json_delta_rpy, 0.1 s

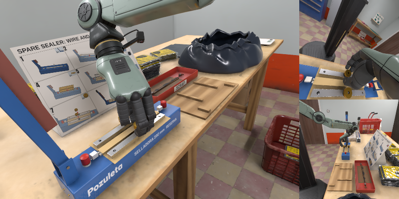R 92 551 98, 0 0 -100, -74 -68 0, 28, tips 19 33 148, 31 79 150, 8 80 150, -13 48 80. Base. Camera -239 406 352, 83 28 -48, 27 -96 -9

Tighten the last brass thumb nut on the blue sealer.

{}
